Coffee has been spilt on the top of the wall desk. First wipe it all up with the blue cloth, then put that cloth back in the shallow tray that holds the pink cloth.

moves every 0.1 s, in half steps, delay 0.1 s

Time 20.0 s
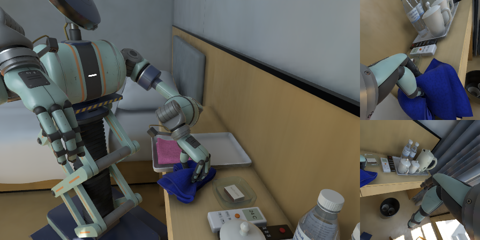C524 R444553344500600500578500438096t515488623i521606624m504606625r487607622e350535338 L517613388505600496420506559015t505484623i521456624m503452626r487451622e513591483

L526500460
L507500452
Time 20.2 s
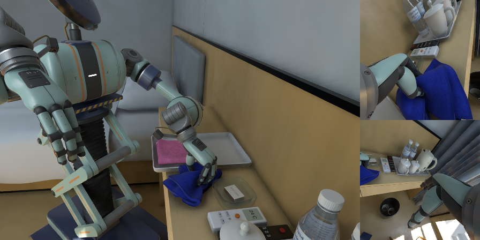C524 R444553344500600500578500438096t515488623i521606624m504606625r487607622e350535338 L520613384505600496420506559015t505484623i521456624m503452626r487451622e512589480

L488502452
L471502459
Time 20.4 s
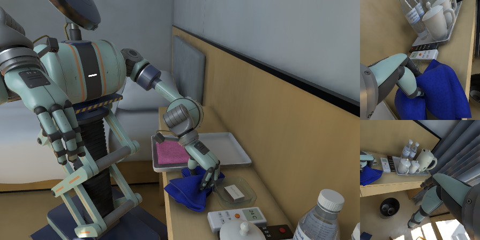C524 R444553344500600500578500438096t515488623i521606624m504606625r487607622e350535338 L520613380505600496420506559015t505484623i521456624m503452626r487451622e512589477

L458502474
L449504489
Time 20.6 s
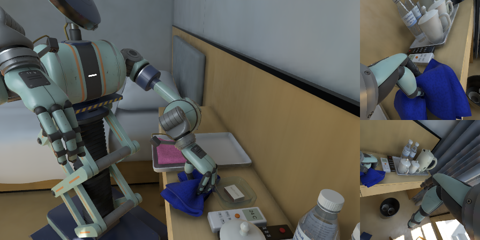C524 R444553344500600500578500438096t515488623i521606624m504606625r487607622e350535338 L517613376505600496420506559015t505484623i521456624m503452626r487451622e510588473

L448504506
L452506524
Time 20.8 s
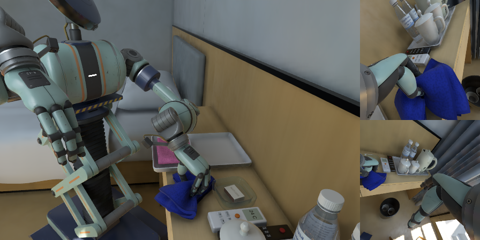C524 R444553344500600500578500438096t515488623i521606624m504606625r487607622e350535338 L512613375506600496420507559015t505484623i521456624m503452626r487451622e508589470

L464508539
L481508551
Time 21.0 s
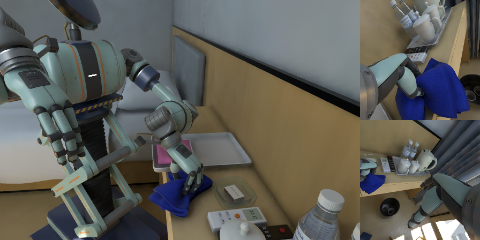C524 R444553343500600500578500438096t515488623i521606624m504606625r487607622e350535338 L507613379506600495420507559015t505484623i521456624m503452626r487451622e507592472

L497508554
L517508552
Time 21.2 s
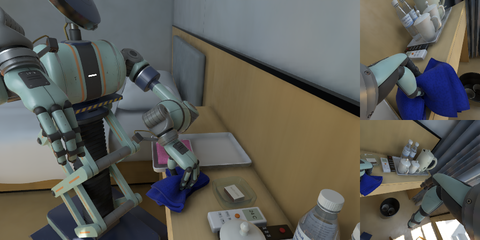C524 R444553343500600500578500438096t515488623i521606624m504606625r487607622e350535338 L506614384506600495420508559015t505484623i521456624m503452626r487451622e508593476

L530506544
L534506532
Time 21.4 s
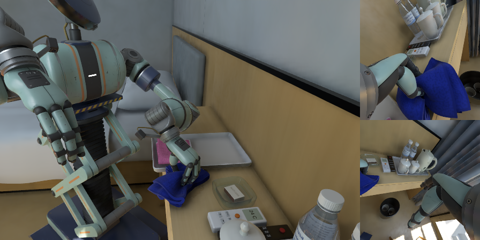C524 R444553344500600500578500438096t515488623i521606624m504606625r487607622e350535338 L508614387505600495420507559015t505484623i521456624m503452626r487451622e509594478

L527506519
hold
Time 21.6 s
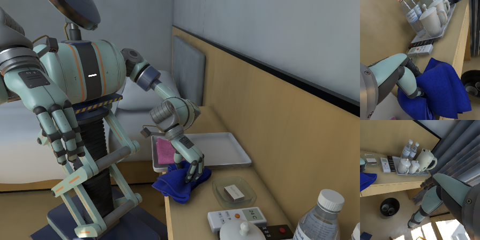C524 R444553344500600500578500438096t515488623i521606624m504606625r487607622e350535338 L511614390505600495420507559015t505484623i521456624m503452626r487451622e510594482

L506506506
hold
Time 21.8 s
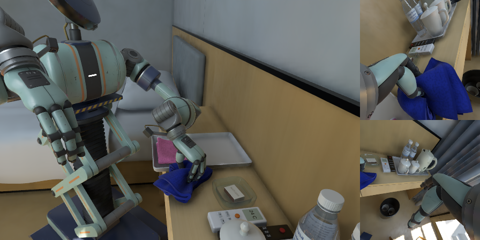C524 R444553344500600500578500438096t515488623i521606624m504606625r487607622e350535338 L512614390505600496420507559015t505484623i521456624m503452626r487451622e511594483

hold
L503488505
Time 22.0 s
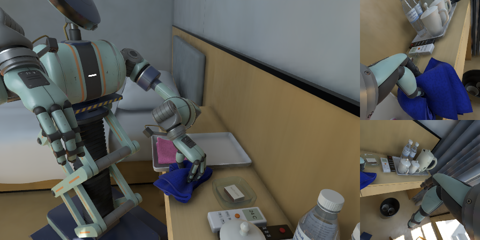C524 R444553344500600500578500438096t515488623i521606624m504606625r487607622e350535338 L512614390505600496420507559015t505484623i521456623m503452626r487451622e511594483

L503466505
L501442504
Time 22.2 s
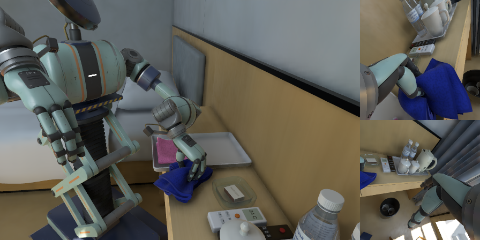C524 R444553343500600500578500438096t515488623i521606624m504606625r487607622e350535338 L512612390505600496420507559015t505484623i521456624m503452626r487451622e511593483

L500422506
L508406520e521454488
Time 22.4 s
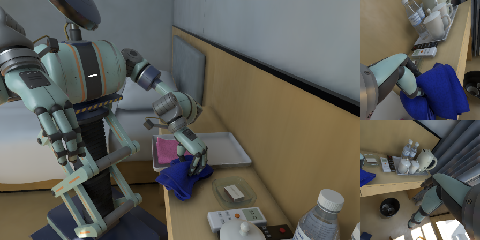C524 R445553343500600500578500438096t515488623i521606624m504606625r487607622e350535338 L512605391505600496420507559015t505484623i521456624m503452626r487451622e512591481

L518406533501498498500
L527430545501486498500
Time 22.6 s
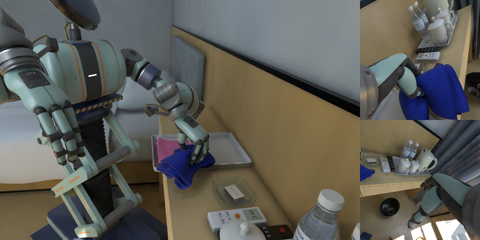C524 R444553343500600500578500438096t515488623i521606624m504606625r487607622e350535338 L515593394506600496419507559015t505484623i521456624m503452626r487451622e516584480

L531460554500472500500e517482518
L541478566500466500500e527474540
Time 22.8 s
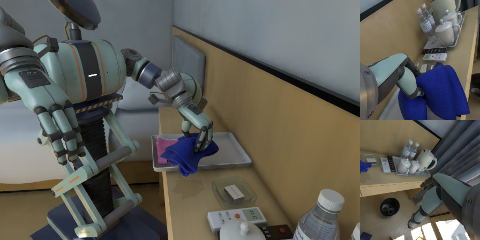C524 R445553344500600500578500438096t515488623i521606624m504606625r487607622e350535338 L517589398506600496416507554015t505484623i521456624m503452626r487451622e516582481

L548486577500464500500e539454561
L553492587500462500500e540444576
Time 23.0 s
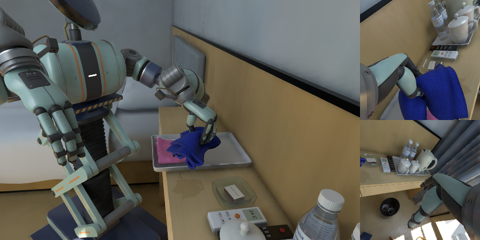C524 R444553343500600500578500438096t515488623i521606624m504606625r487607622e350535338 L523587408507600497409508540014t503483623i521456623m503452626r487451622e522577489

L555494590500462500500e535440579
L552492586500464500500e527438576
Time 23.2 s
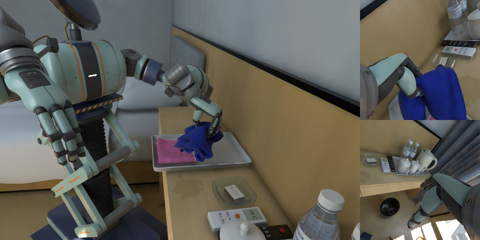C524 R445553344500600500578500438096t515488623i521606624m504606625r487607622e350535338 L528587415507600497405508530014t502483623i521456623m503452626r487450622e524574494

L548492579502468501500e521442572
L539492566502474501500e512452554
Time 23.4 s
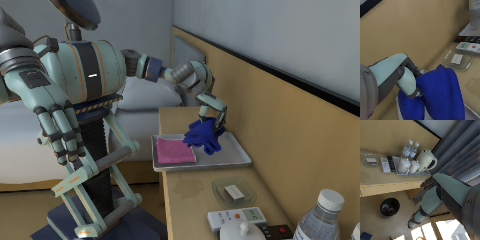C524 R445553343500600500578500438096t515488623i521606624m504606625r487607622e350535338 L535586426508600499401508515014t501483623i521457623m503452626r487450622e528563507

L529496552502478501500t517451482e506468538
L516498528e502486513
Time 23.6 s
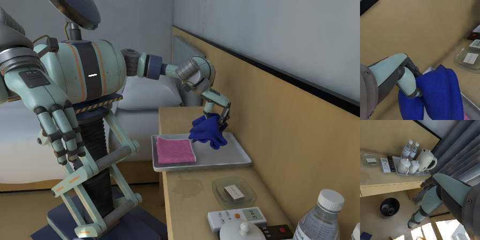C524 R445553344500600500578500438096t515488623i521606624m504606625r487607622e350535338 L539586432508600500401508507013t501483622i521457623m503452626r487450623e529559512

L503496509500496500500e501498498
hold
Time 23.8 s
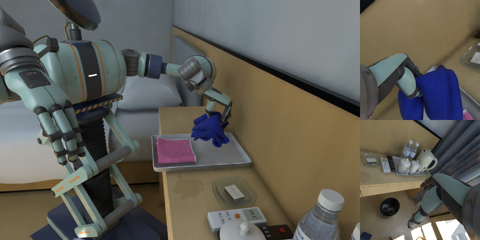C524 R444553344500600500578500438096t515488623i521606624m504606625r487607622e350535338 L540586433508600500400508506013t500483622i521457623m503452626r487450623e529559513

L496498501500498500500
hold
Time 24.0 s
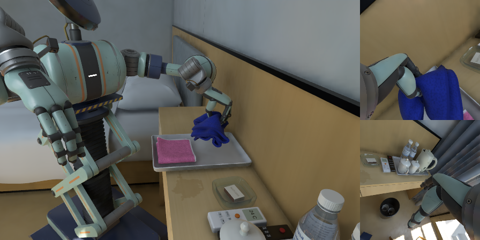C524 R444553343500600500578500438096t515488623i521606624m504606625r487607622e350535338 L539585433508600500400508506013t500483622i521457623m503452626r487450623e529559513

L498498499
hold
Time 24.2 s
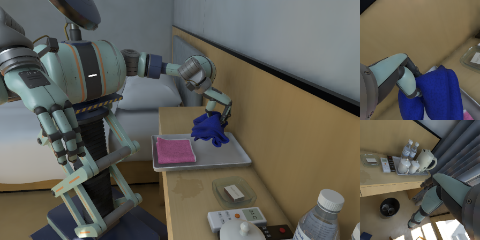C524 R444553344500600500578500438096t515488623i521606624m504606625r487607622e350535338 L539585433508600500400508506013t500483622i521457623m503452626r487450623e529559513

hold
hold
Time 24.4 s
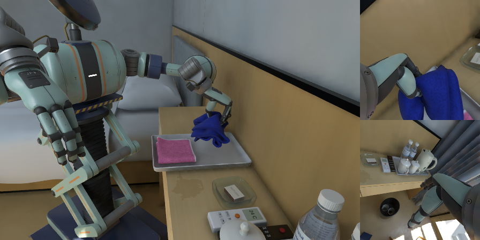C524 R445553343500600500578500438096t515488623i521606624m504606625r487607622e350535338 L540586433508600500400508506013t500483622i521457623m503452626r487450623e529559513

hold
L507508511500494500500e501498504
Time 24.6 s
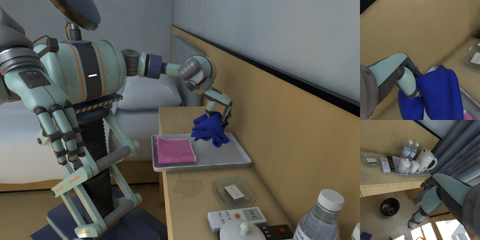C524 R444553344500600500578500438096t515488623i521606624m504606625r487607622e350535338 L540585433508600500400508506013t500483622i521457623m503452626r487450623e529559513

L517522520499488502500e501488515
L523536526499484502500e501486521
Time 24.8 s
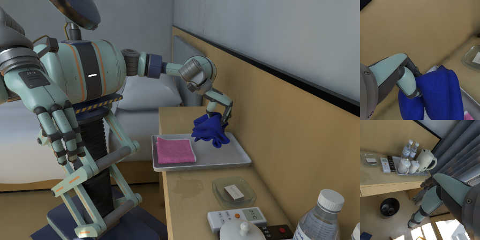C524 R444553343500600500578500438096t515488623i521606624m504606625r487607622e349535338 L541588434507600500400507502013t500483622i521458623m503452626r487450623e529557516

L524550529500482500500e499498515
L520560523500486500500
